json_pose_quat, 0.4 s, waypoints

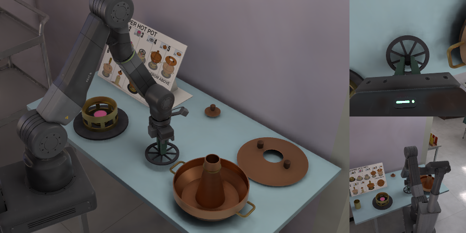R 465 16 56, 0 0 -100, 1 -100 0, 15. Base. Camera -101 -1224 1262, 35 71 -61, 89 -45 0
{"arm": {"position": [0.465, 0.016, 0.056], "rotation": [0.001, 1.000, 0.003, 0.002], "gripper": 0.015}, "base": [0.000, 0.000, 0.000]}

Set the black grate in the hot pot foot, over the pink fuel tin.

{"arm": {"position": [0.409, 0.152, 0.127], "rotation": [0.001, 1.000, -0.017, 0.001], "gripper": 0.000}}
